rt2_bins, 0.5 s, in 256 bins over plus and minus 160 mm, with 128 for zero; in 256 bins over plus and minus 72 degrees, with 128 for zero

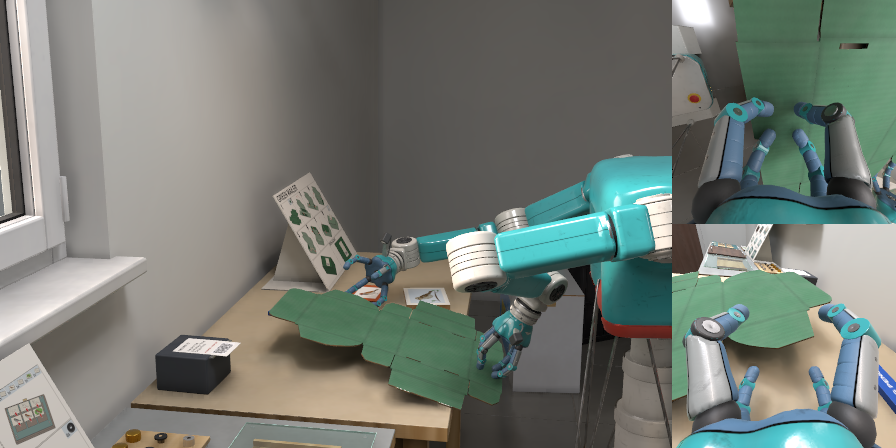R 657 -148 840, 39 91 -17, 72 -41 -56, 96, tips 0 -55 123, 55 0 123, 0 55 123, -55 0 123. L 338 76 748, 50 2 -87, 61 71 36, 34, tips 0 24 123, 24 0 123, 0 -23 123, -23 0 123. Base. Camera 280 1746 1410, 22 -95 -21, -98 -22 -1

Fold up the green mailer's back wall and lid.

0 125 165 133 135 126 129 59 128 128 128 128 128 128 128 128 128 128 128 128 128 128 128 128 128 128 181 128 128 128 128 128 128 128 128 128 128 128 128 128 128 128
